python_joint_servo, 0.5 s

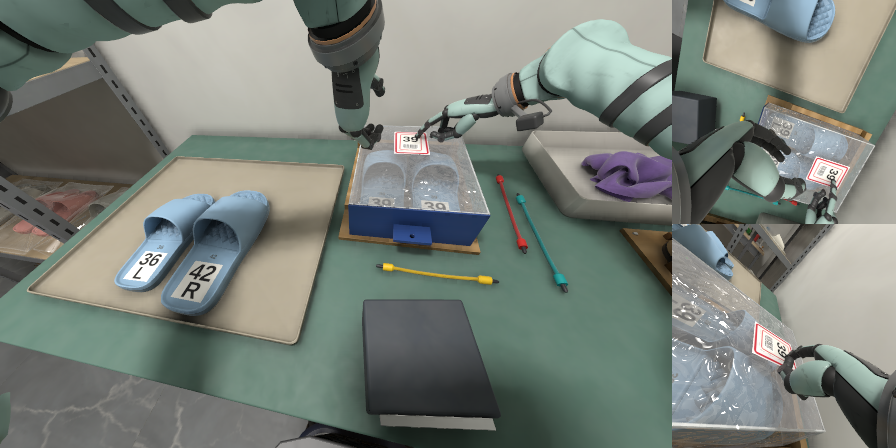R joints 106 51 -67 59 135 -68 -17, 724 -108 924, 9 16 -98, 48 86 18, 0, tips 27 66 80, 22 95 101, 4 33 54. L joints 135 57 -80 100 128 -91 -99, 586 33 1052, 83 -37 -43, 42 -10 90, 34, tips 13 -16 104, 18 -63 105, 4 -62 105. Torso joints 100. Base. Head 11 30. Camera 258 18 1189, 63 17 -76, 19 -98 -7
right.servo_j([1.845, 0.895, -1.170, 1.034, 2.354, -1.179, -0.290])
right.gripper.move(0.000)
right.move_thumb(0.027, 0.066, 0.080)
right.move_index(0.022, 0.095, 0.101)
right.move_middle(0.004, 0.033, 0.054)
left.servo_j([2.361, 0.995, -1.392, 1.740, 2.242, -1.592, -1.724])
left.gripper.move(0.034)
left.move_thumb(0.013, -0.016, 0.104)
left.move_index(0.018, -0.063, 0.105)
left.move_middle(0.004, -0.062, 0.105)
torso.move(0.100)
base.move(0.000, 0.000, 0.000)
head.move(0.198, 0.523)

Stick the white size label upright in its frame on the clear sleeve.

right.servo_j([1.842, 1.014, -1.218, 1.267, 2.313, -1.092, -0.199])
right.move_thumb(0.027, 0.065, 0.079)
right.move_index(0.022, 0.087, 0.103)
left.servo_j([2.363, 0.994, -1.392, 1.738, 2.243, -1.593, -1.724])
left.gripper.move(0.033)
left.move_thumb(0.013, -0.016, 0.105)
left.move_index(0.018, -0.062, 0.105)
